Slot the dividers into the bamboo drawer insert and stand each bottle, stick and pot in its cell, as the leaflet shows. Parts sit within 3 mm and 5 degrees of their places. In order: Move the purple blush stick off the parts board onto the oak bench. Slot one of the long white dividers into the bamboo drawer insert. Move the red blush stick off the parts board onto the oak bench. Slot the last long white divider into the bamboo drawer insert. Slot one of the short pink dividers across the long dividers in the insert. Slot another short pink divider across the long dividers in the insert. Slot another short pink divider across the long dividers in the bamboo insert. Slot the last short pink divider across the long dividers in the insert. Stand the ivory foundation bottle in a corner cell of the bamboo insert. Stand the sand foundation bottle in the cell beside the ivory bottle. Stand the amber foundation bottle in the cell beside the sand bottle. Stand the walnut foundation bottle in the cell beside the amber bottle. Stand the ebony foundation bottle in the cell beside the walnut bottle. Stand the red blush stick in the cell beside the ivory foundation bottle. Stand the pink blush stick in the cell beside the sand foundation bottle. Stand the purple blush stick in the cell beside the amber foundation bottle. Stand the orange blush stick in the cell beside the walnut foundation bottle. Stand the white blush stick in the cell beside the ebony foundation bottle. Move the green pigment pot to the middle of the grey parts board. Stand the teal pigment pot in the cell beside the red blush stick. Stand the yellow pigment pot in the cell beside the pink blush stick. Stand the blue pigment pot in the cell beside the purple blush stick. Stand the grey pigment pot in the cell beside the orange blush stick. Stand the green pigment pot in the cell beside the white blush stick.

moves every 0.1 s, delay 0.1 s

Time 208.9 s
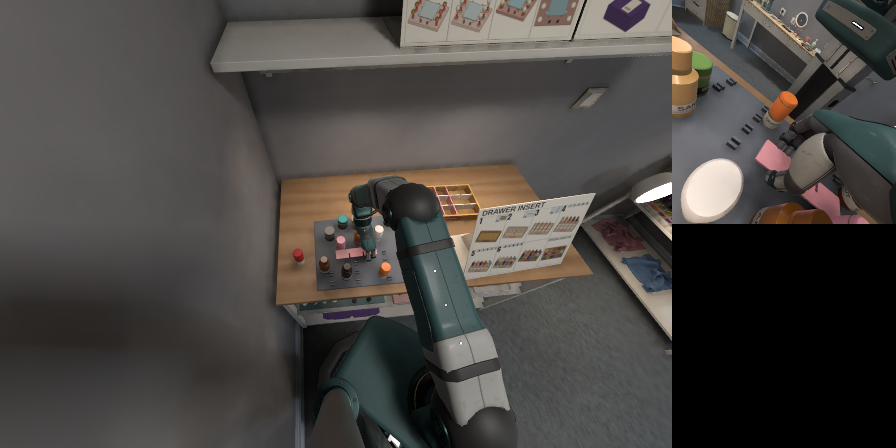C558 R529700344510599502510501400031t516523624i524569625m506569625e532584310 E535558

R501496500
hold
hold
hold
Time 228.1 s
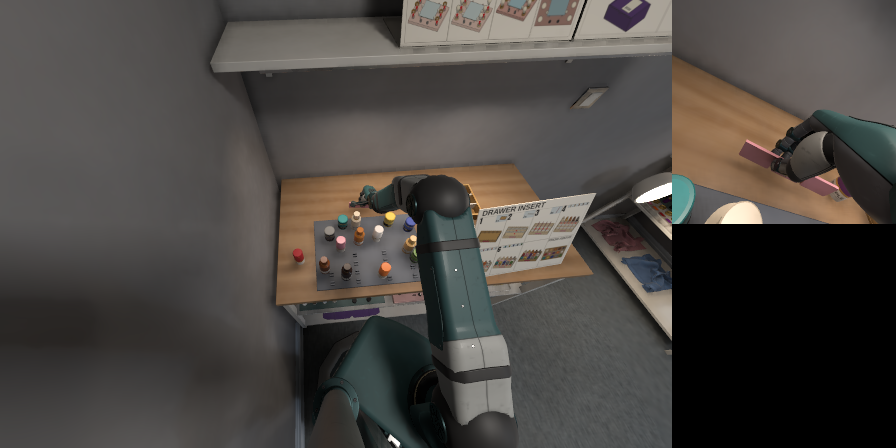C558 R525697399480597512514490599000t515540624i524553625m507556625e542580310 E535558

hold
hold
hold
hold
R500504499499499499500
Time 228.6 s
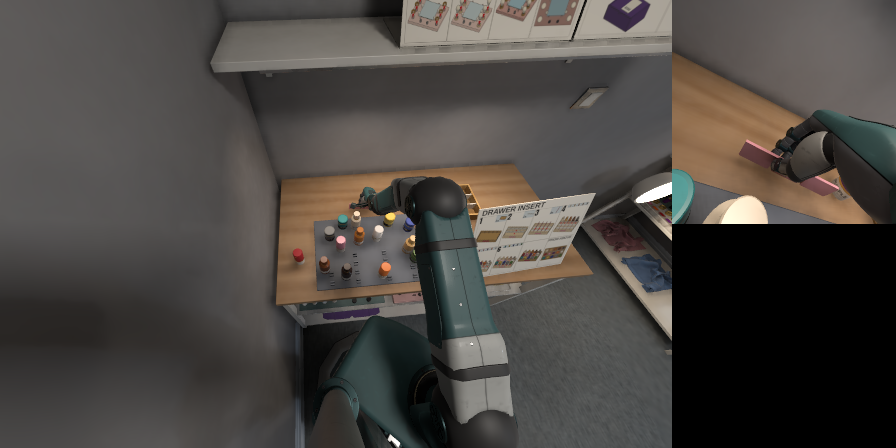C558 R525699399480597513514490599000t515540624i524553625m507556625e542581311 E535558

R500508499498498498500
R500511500498498498500
R500511500i499494498
R500509500
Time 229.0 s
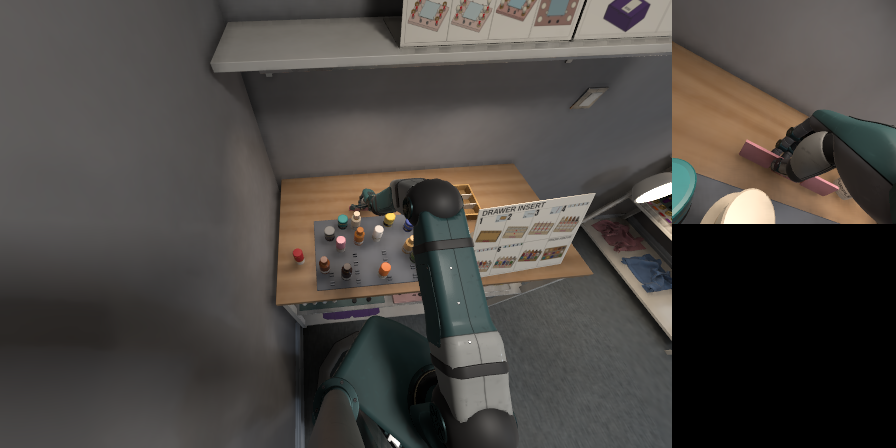C558 R525702399482598510511492599000t515540624i524553625m507556625e541583312 E535558

R500505500
hold
hold
R500501500
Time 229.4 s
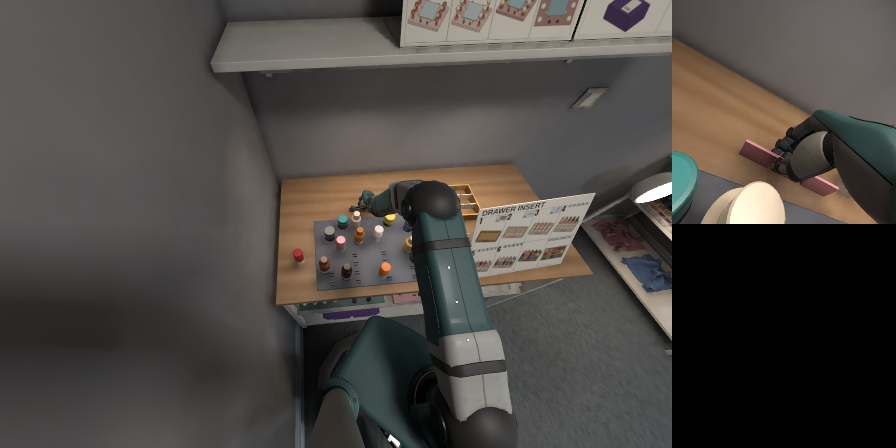C558 R525704399482598510511492599000t515540624i525553625m507556625e541585312 E535558

hold
Rt500510496i498495498m499494497
Rt500503499i499498499m500498499
Rt500499500i500501500m500501500
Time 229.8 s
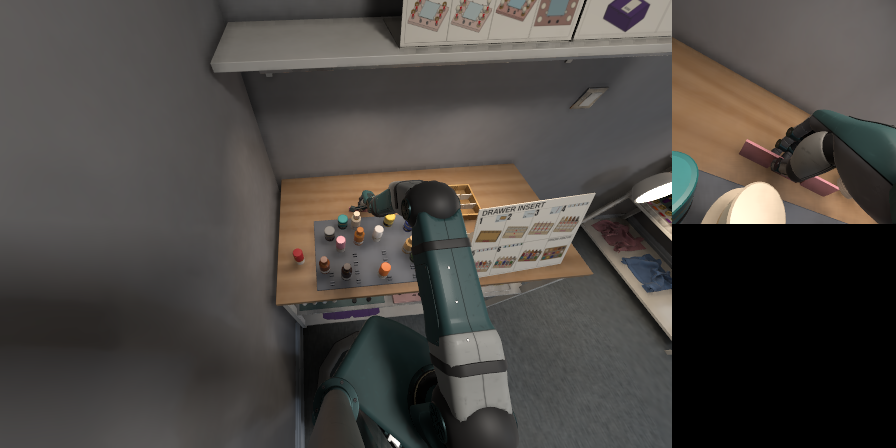C558 R525704399482598510511492599000t515540624i524553625m506556625e541585312 E535558

Rt500497500i501504500m500503500
Rt500495500i501505500m500505500
Rt500494500i500507500m500506500
Ri499505500m500503500
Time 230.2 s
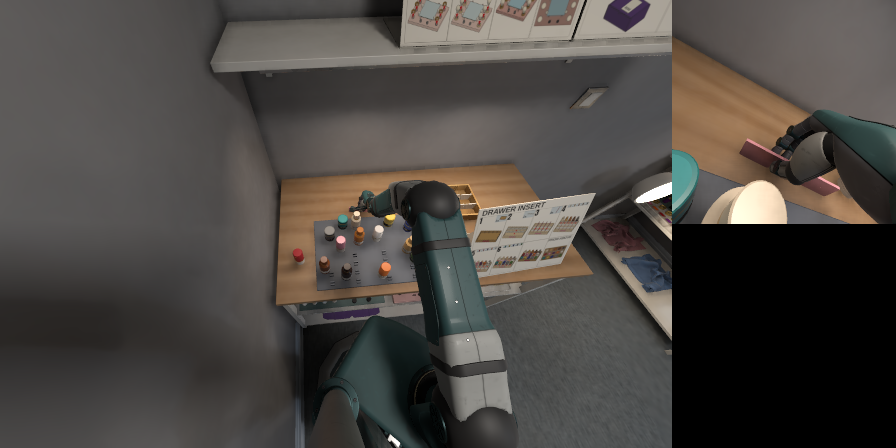C558 R525705399482598510511492599007t515536624i525558625m507560625e541585312 E535558

hold
hold
hold
R500498500
R500488500
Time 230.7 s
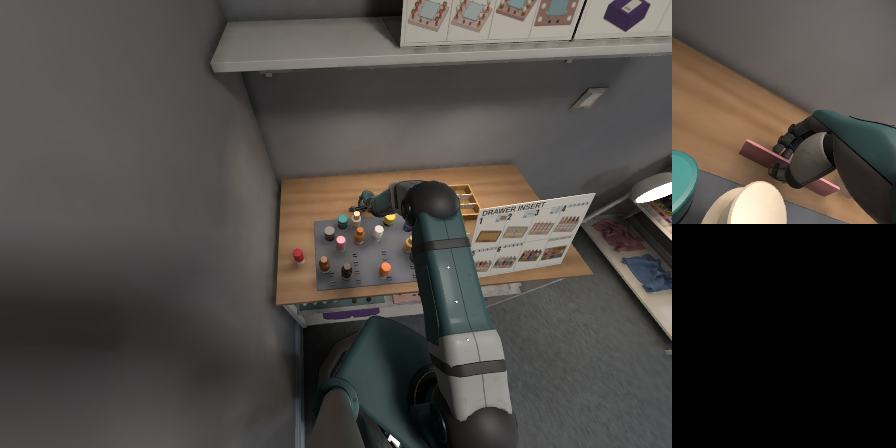C558 R525704399482598510511492599014t515533624i524562625m507562625e541585312 E535558

R500479500
R500477500
R500481499
R500488500
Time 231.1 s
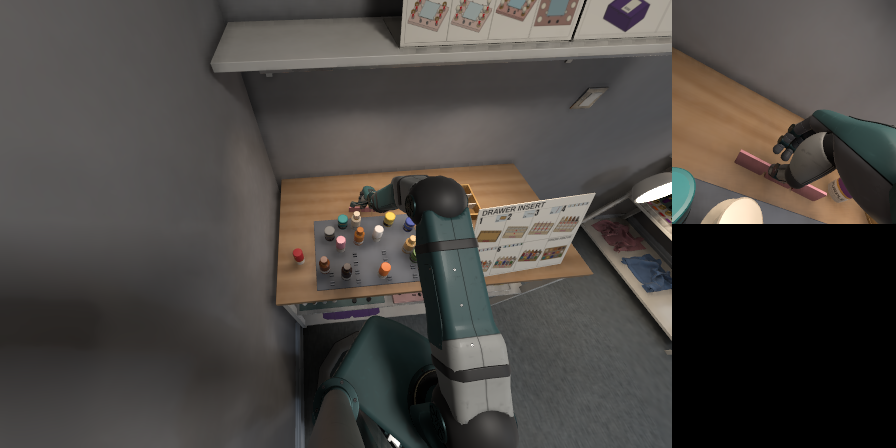C558 R525697399482598510511492599014t515533624i524562625m507562625e541580310 E535558

R500494500
hold
hold
hold
Rt513498501i496484494m498484492
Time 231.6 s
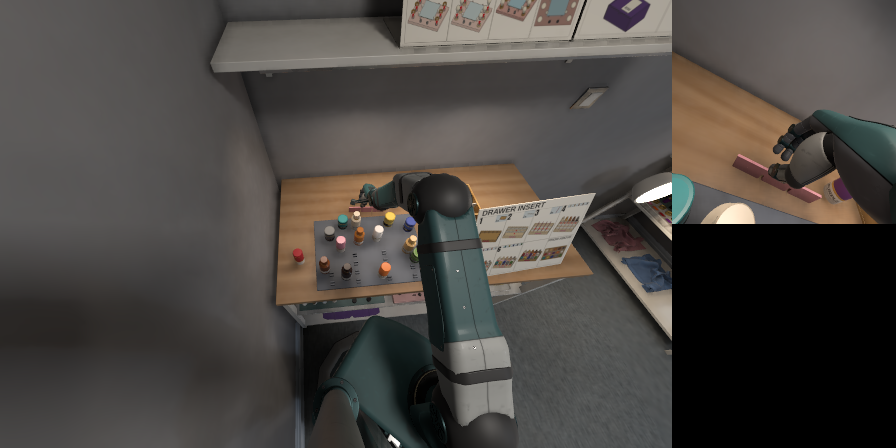C558 R525694399482598510511492599014t515533624i524562625m507562625e542577309 E535558

hold
Rt513498500i498485494m499485491
Rt511499499m501486489
Rt510499498m501487488
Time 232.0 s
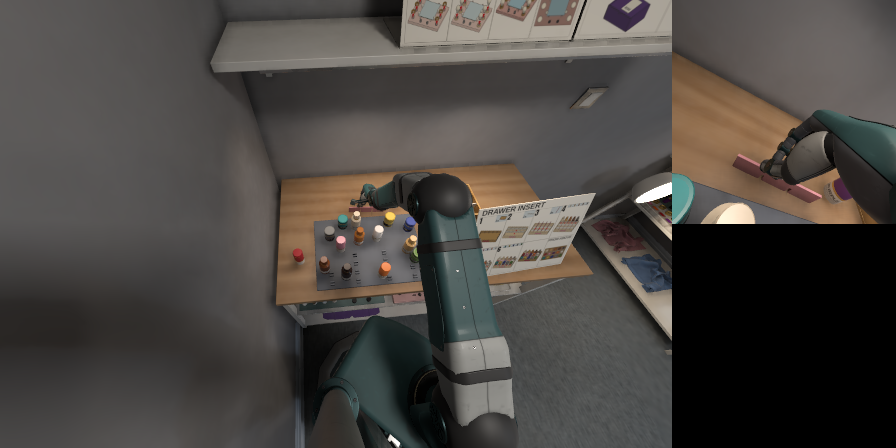C558 R525694399482598510511492599000t529530625i521545619m504544615e542577309 E535558

Rt509500499m500488488
Rt508500499m500489487
Rt507500499m500492488
Rt507500499m500496491
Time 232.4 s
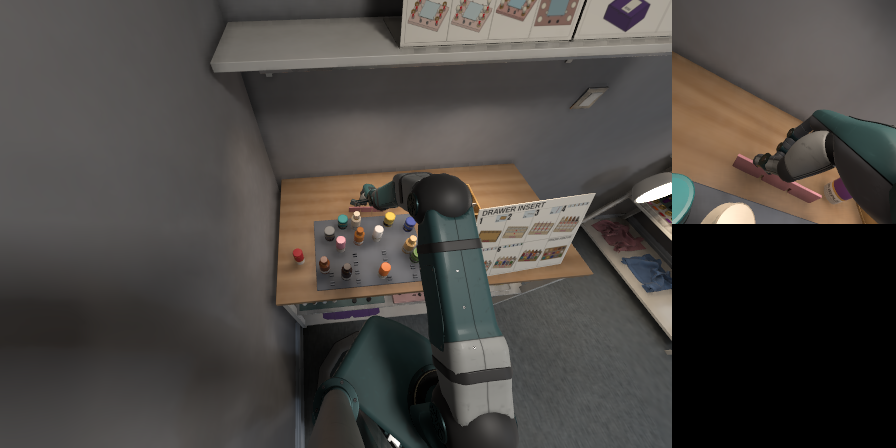C558 R525694399482598510511492599000t541530623i521543618m505528599e542577309 E535558

Rt507500498m500499493
Rt507500498m500500494
Rt507501497m500500494
R501499500499500500500t507501498m500501495
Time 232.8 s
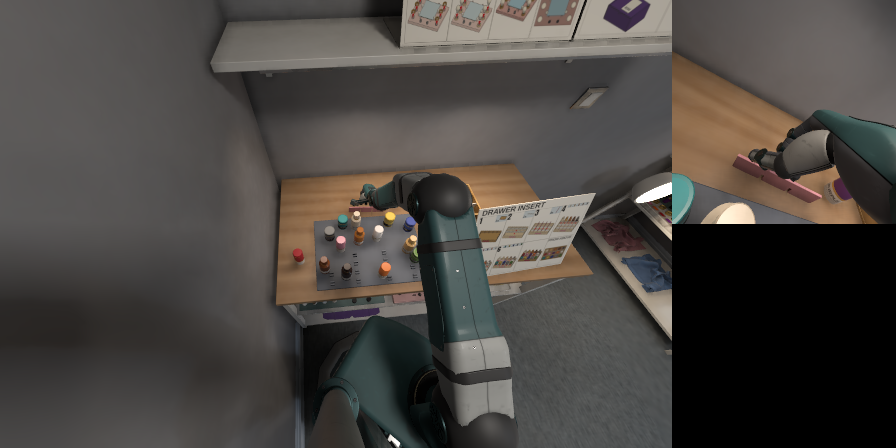C558 R525694399482598510511492599000t550530621i521543618m505526589e542577309 E535558

R501498500497504503500t507501498m500501495
R501498500494509507500t507500498m500502495
R502497499490514510500t507501497m500502495
R503495499487518512500t507501497m500502495
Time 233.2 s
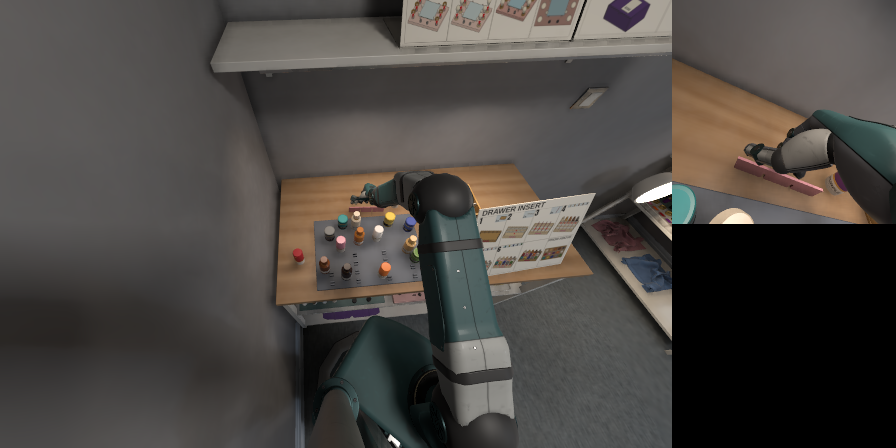C558 R525693398476597505520500598000t559531618i521543618m505528582e542577309 E535558

R503494498486521513500t506501497m500502495
R503495498486522512500t505501497m500502495
R503495498486523511500t504501497m500502495
R503495498486523510500t503500498m500503496
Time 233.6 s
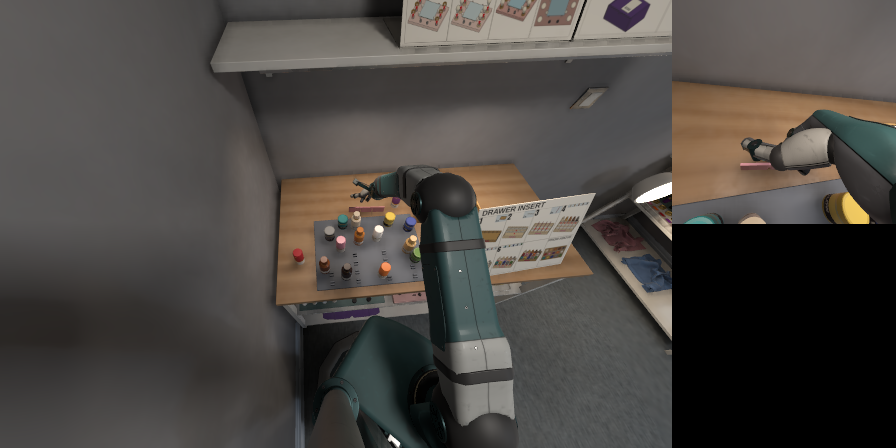C558 R526691397459591496547526584000t566532614i521543618m505531575e543577309 E535558

R503495497486524509500t502500499m500503496
R503496497486524508500m500503496
R503496497486524507500m500503496
R502495497486525506500m500503496
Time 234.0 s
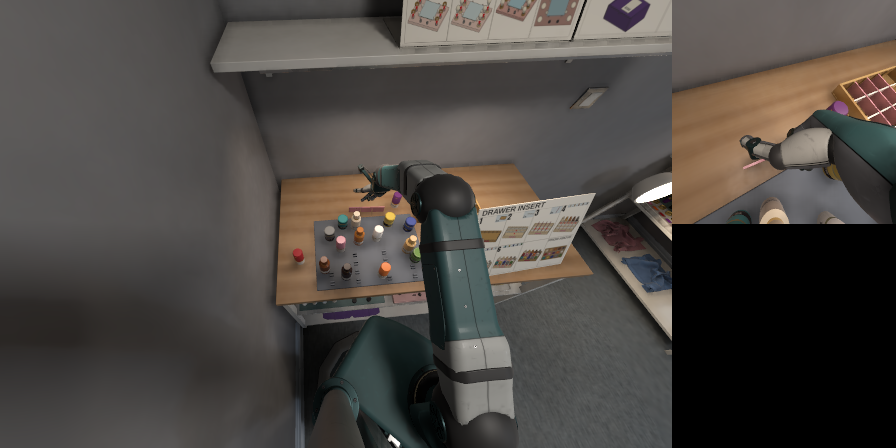C558 R526689396445583495568548555000t569532613i521543618m505534570e543578310 E535558

R502494497487525504500m500504496
R502495496487525503500m500504497
R501496496486525502500m500503498
R500498497488523501500
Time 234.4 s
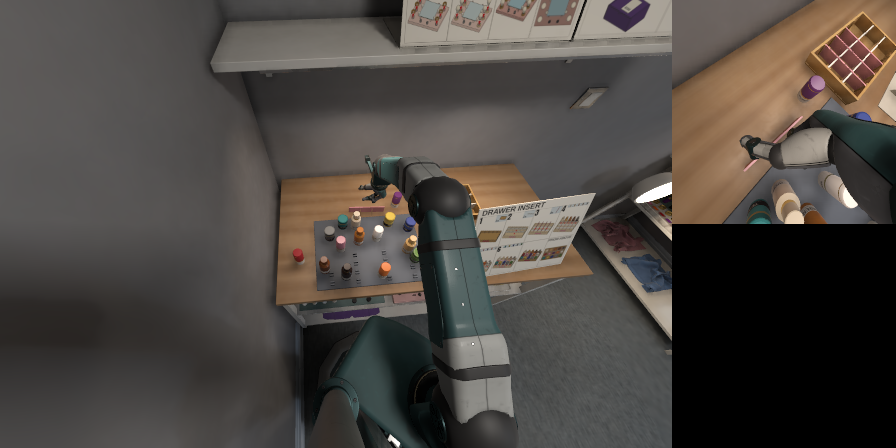C558 R527687395439580501579560515000t569532613i521543618m505539565e543581311 E535558

R500505498492514500500
R500512499497505500500
R500511500499501500500
R500506500
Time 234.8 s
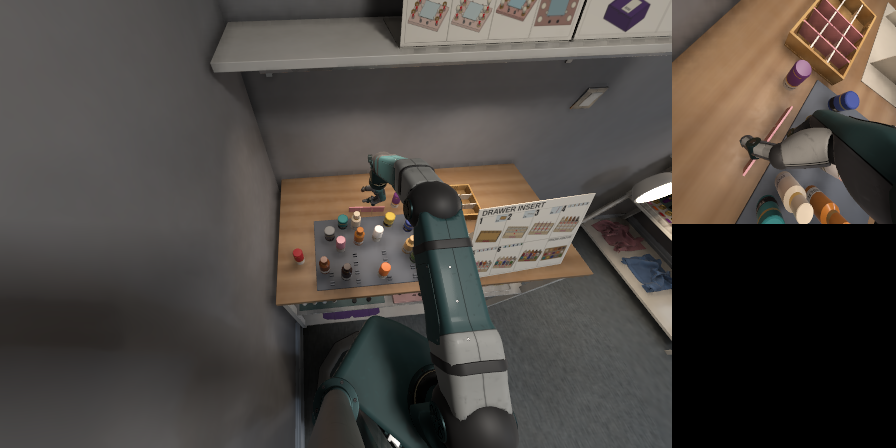C558 R527689394440580504580560495000t569532613i521543618m505540564e542586313 E535558

hold
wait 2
Rt506489497
Rt503504499
Rt494527494
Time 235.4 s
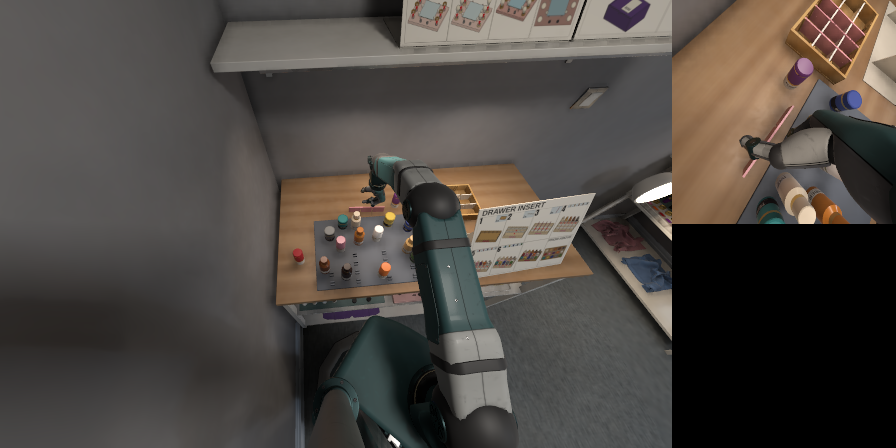C558 R527690394440580504580560495000t570530612i521543618m505540564e542587313 E535558

Rt491532492
Rt489531490
Rt490520491
Rt491514493
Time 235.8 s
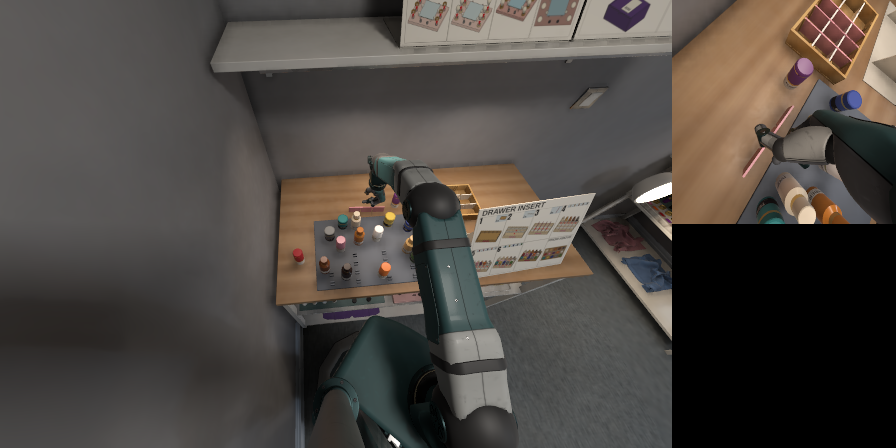C558 R527690394440580504580560495000t564559605i521543618m505540564e542587313 E535558

Rt494507495
hold
Rt500501498
Rt500501498
Rt501501498
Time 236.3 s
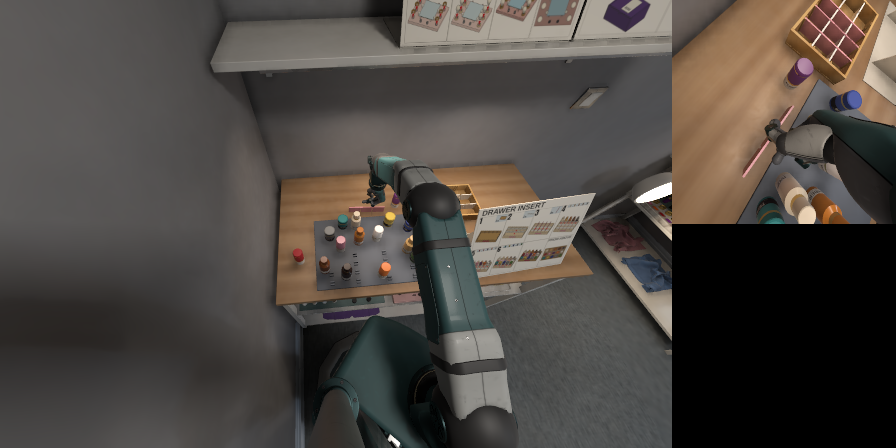C558 R527690394440580504580560495000t555572597i521543618m505540564e542587313 E535558

R500502500t500498501
R500509500500501500500t500498501
R501517500500502500500
R501523500t499500500
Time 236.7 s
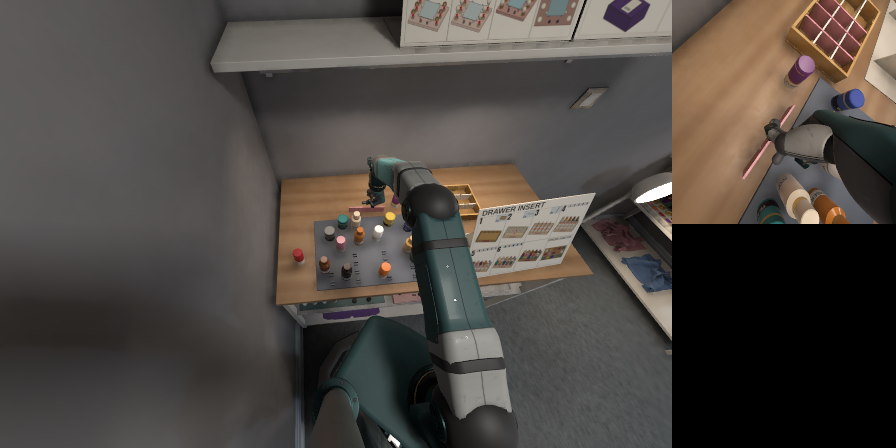C558 R527693394440580504580560494000t555571597i521543618m505540564e542588314 E535558

R500526499
R500524500
R500520500t499500500
R500514502
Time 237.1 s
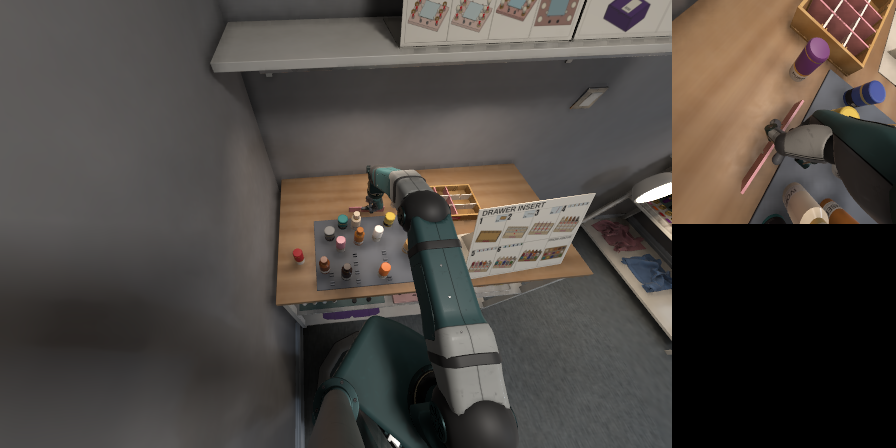C558 R527702394440580505580560493000t555571597i521543618m505540564e542595315 E535558

R500508504t499500500
R500504502t499501500
hold
hold
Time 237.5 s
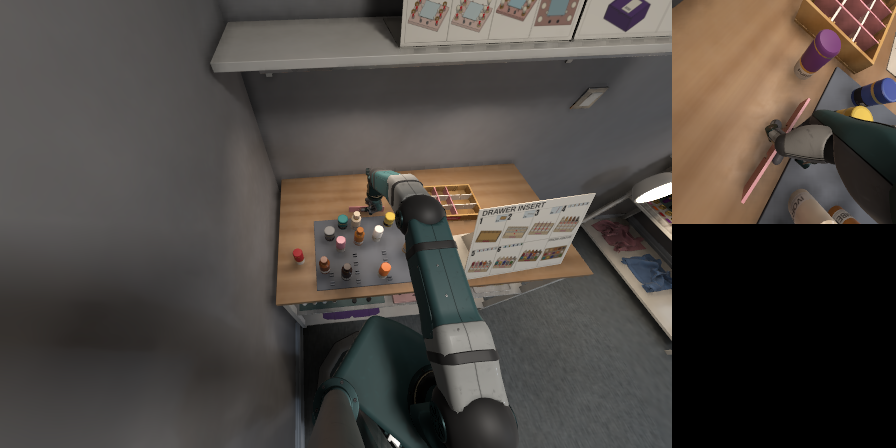C558 R527707395440580505580560493000t553572597i521543618m505540564e542600316 E535558

Rt499500500
Rt493501501
hold
R500500500t493502501
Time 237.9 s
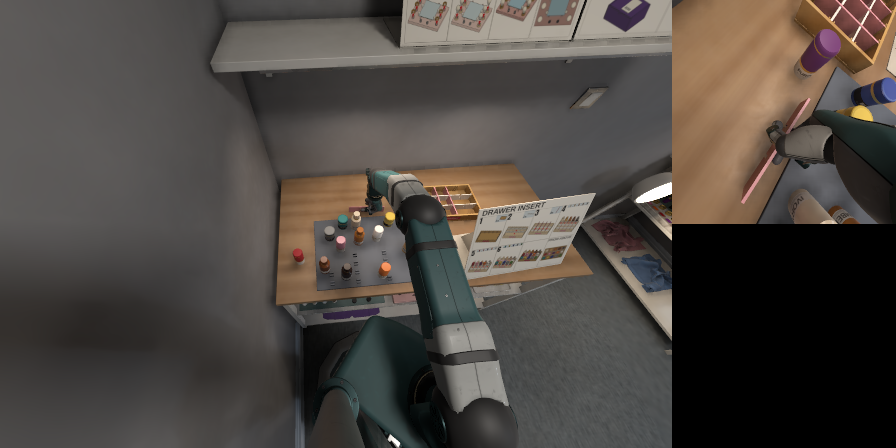C558 R527707395440580505580560493000t549573597i521543618m505540564e542600316 E535558

Rt494501500
Rt494501501
Rt494500501
Rt494499501i500500499
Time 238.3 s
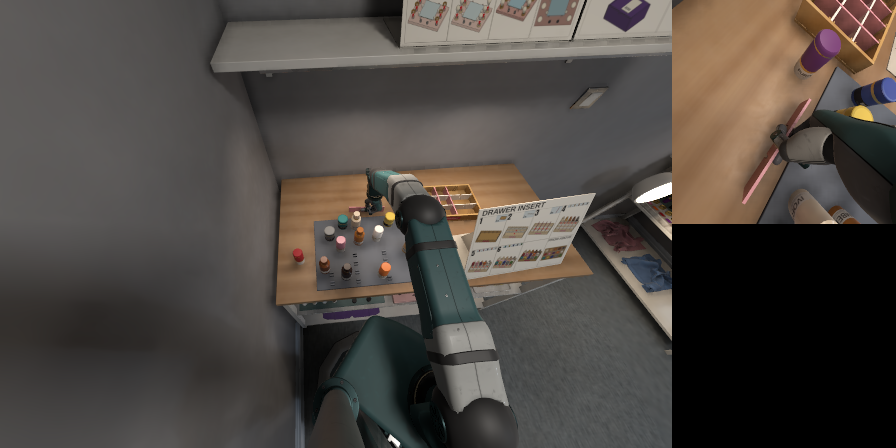C558 R527707395440580505580560493000t542574598i521543618m505540564e542600316 E535558

Rt494498502
Rt494497503i500501500
Ri500502501
Rt496498502i500503502
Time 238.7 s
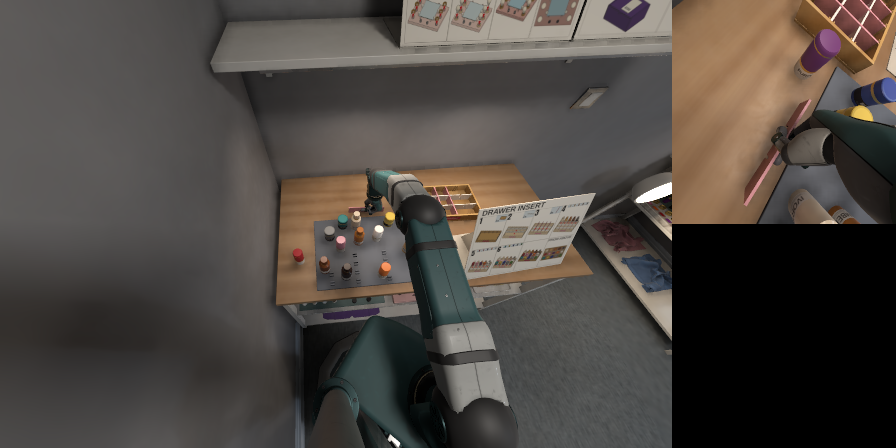C558 R527707395440580505580560493000t540572599i520542617m505540564e542600316 E535558

Ri500504502
hold
hold
R500495500
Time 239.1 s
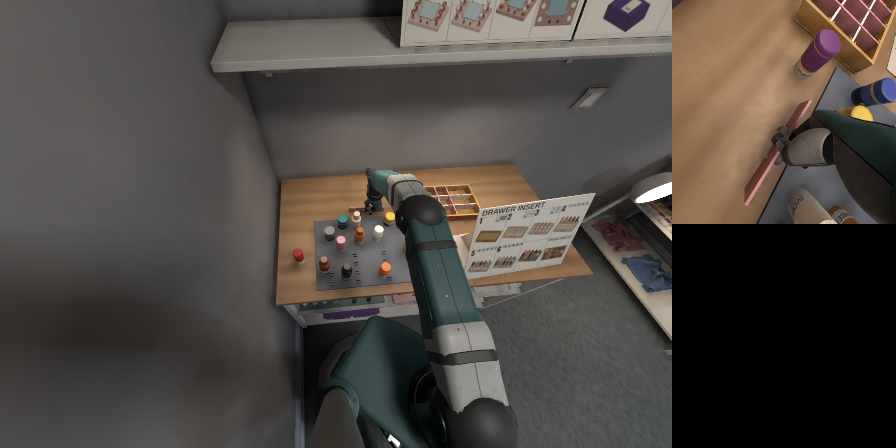C558 R527707395440580505580560493000t540572599i520543618m505540564e542600316 E535558

R500489500
R500483500
R500480500
R501483500
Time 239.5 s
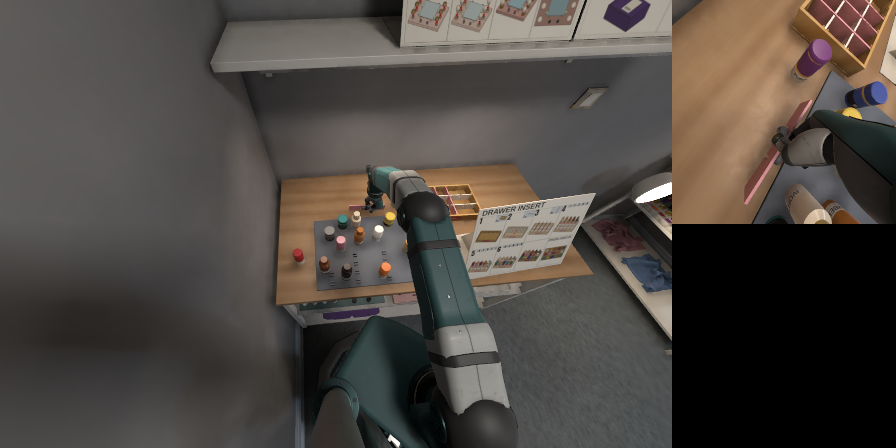C558 R527701395440580505580560493000t540572599i520543618m505540564e542597316 E535558

R501488500
R500492500
R500495500
hold
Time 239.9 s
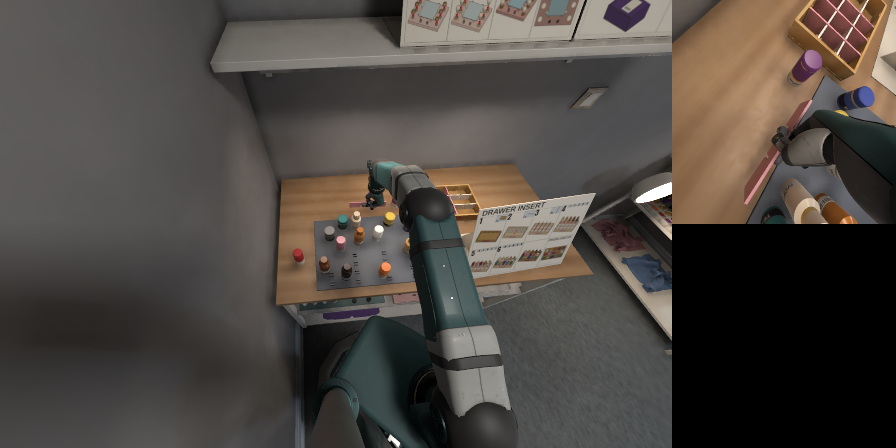C558 R527696395440580505580560493000t540572599i520543618m505540564e542592315 E535558

hold
hold
R500488499
R502475497500498500500
R507462491500495500500
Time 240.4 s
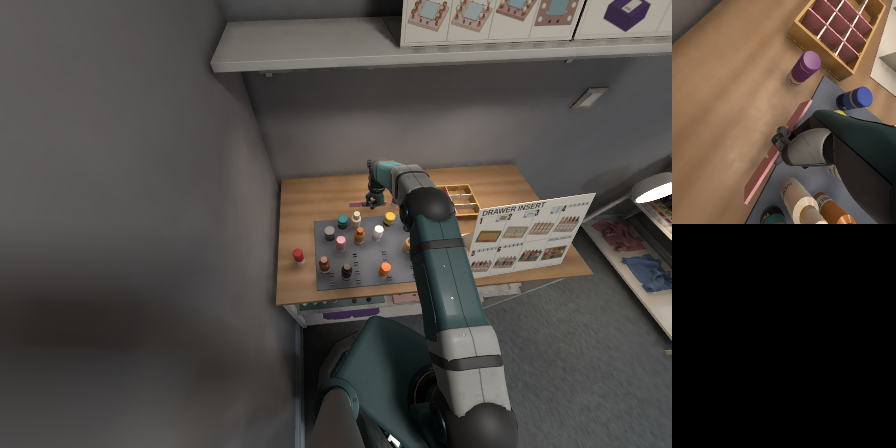C558 R527695395440580505580560493000t540572599i520543618m505540564e542591314 E535558

R513455485500491500500
R518455479500487500500
R521459475499485500500
R522460473499484500500
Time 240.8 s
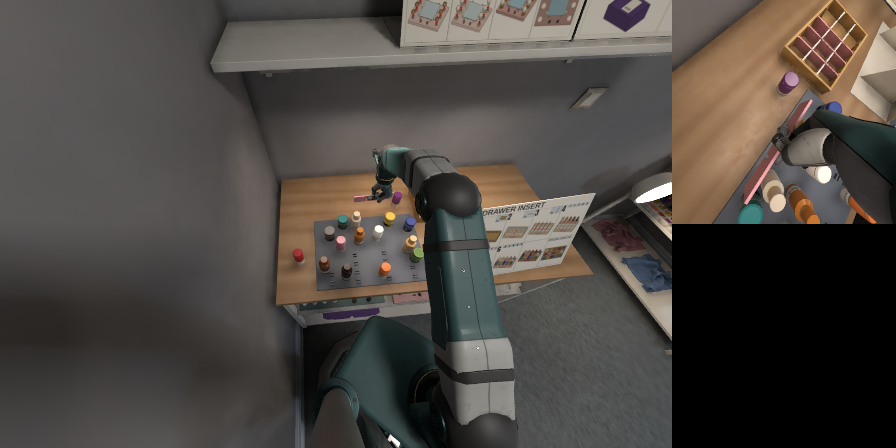C558 R532677389440580498580560504000t540572599i520543618m505540564e545574308 E535558

R522460472499483500500
R523460472499483500500
R523460472499484500500
R522461473498484500500
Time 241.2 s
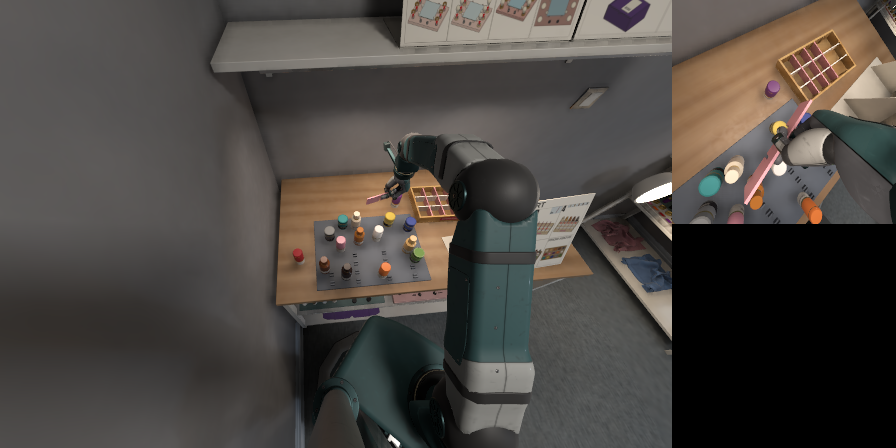C558 R542659377442580483577560523000t540572599i520543618m505540564e551558297 E535558

R522460473498484500500
R522460473499484500500
R522460472499484500500
R522460472499484500500
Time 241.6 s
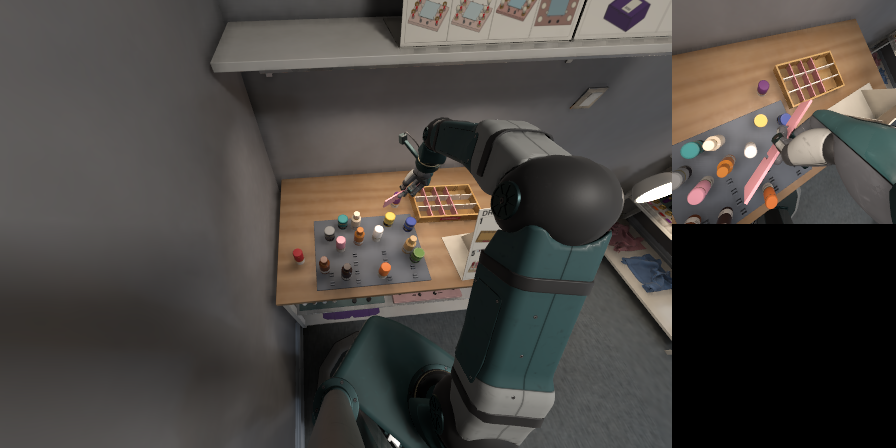C558 R552642364448580469569561539000t540572599i520543618m505540564e554546285 E535558

R522460472499484501500
R522461473499485501500
R521463474499486501500
R516471480499489501500
